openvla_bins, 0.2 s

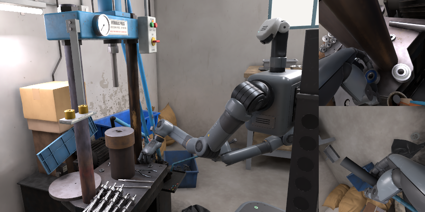R 345 270 1579, -18 -24 96, 23 93 27, 18, tips 17 30 123, 25 64 124, 6 64 124, -14 64 121. L -65 315 1411, -5 94 35, 67 -23 70, 18, tips 17 -22 107, 26 -69 109, 6 -44 70, -13 -40 61. Base. Camera 1168, -4 -97 -24

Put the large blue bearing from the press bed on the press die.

128 128 128 128 128 128 47 128 128 128 128 128 128 128 128 128 128 128 128 129 119 122 136 137 135 9 128 128 128 128 128 128 128 128 127 128 128 127 128 128 128
